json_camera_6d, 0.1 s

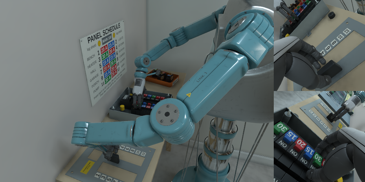R 16 68 986, 4 86 52, -35 50 -80, 37, tips 15 19 124, 24 72 125, 6 72 125. L -102 252 747, 3 86 51, -39 48 -78, 26, tips 15 -26 125, 24 -67 126, 6 -68 126. Base. Camera 631, -3 -86 -51
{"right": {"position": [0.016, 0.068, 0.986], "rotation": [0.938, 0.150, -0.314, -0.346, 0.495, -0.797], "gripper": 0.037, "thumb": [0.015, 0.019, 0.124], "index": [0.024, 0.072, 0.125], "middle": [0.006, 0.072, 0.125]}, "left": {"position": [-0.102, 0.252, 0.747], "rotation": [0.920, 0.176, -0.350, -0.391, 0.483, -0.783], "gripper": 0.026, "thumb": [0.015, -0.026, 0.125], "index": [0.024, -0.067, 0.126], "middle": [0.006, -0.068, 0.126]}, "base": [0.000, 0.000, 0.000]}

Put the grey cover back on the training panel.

{"right": {"position": [0.016, 0.066, 0.986], "rotation": [0.937, 0.150, -0.315, -0.347, 0.497, -0.796], "gripper": 0.022, "thumb": [0.018, 0.056, 0.112], "index": [0.022, 0.053, 0.120], "middle": [0.005, 0.054, 0.119]}, "left": {"position": [-0.102, 0.259, 0.751], "rotation": [0.920, 0.176, -0.350, -0.390, 0.481, -0.785], "gripper": 0.023, "thumb": [0.015, -0.028, 0.124], "index": [0.024, -0.064, 0.125], "middle": [0.006, -0.064, 0.125]}, "base": [0.000, 0.000, 0.000]}
